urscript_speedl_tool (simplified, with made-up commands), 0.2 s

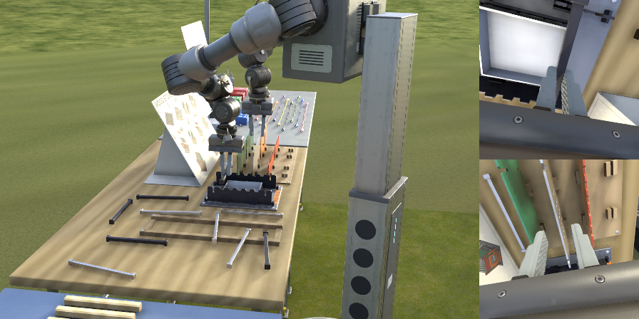R 70 558 2068, 0 100 0, 99 0 -16, 32. L -39 626 1823, -1 100 0, -99 -1 16, 9. Base. Camera 708, 0 31 95, 100 -1 0

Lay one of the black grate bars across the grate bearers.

right: speedl(in_tool([0.000, 0.000, 0.000, 0.00, 0.00, 0.00]), a=5)
right: rq_move(181)
left: speedl(in_tool([-0.002, -0.001, 0.004, 0.00, 0.00, 0.00]), a=5)
left: rq_move(254)
set_base([0.000, 0.000, 0.00])
